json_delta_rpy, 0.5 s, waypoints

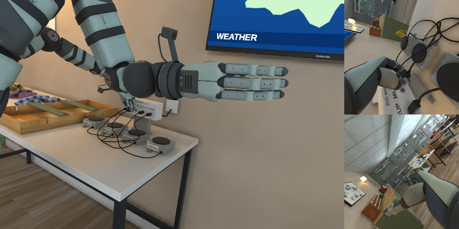R 392 -474 1199, 77 -63 13, -63 -77 0, 81, tips 13 -10 103, 18 89 104, 3 90 105, -11 90 102. L 666 232 957, 37 8 -93, -22 97 -1, 9, tips 13 -30 104, 19 -51 105, 6 -52 105, -8 -36 47. Base. Camera 91 -586 1192, 72 65 -23, 69 -72 13

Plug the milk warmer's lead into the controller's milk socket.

{"right": {"position": {"x": -0.7, "y": 0.1, "z": 0.4}, "rotation": {"roll": 0.0, "pitch": -0.1, "yaw": 0.0}}, "left": {"position": {"x": 7.7, "y": 2.3, "z": -3.9}, "rotation": {"roll": -0.1, "pitch": -0.3, "yaw": 0.1}, "grip": 0.00, "thumb": {"thumb_x": 1.0, "thumb_y": -16.0, "thumb_z": -6.0}, "index": {"index_x": -1.2, "index_y": 8.9, "index_z": -3.0}, "middle": {"middle_x": -1.0, "middle_y": 9.0, "middle_z": -3.0}, "ring": {"ring_x": 0.0, "ring_y": 0.0, "ring_z": -0.1}}, "base": {"forward": 0.2, "left": 0.0, "turn_left": 0.0}}
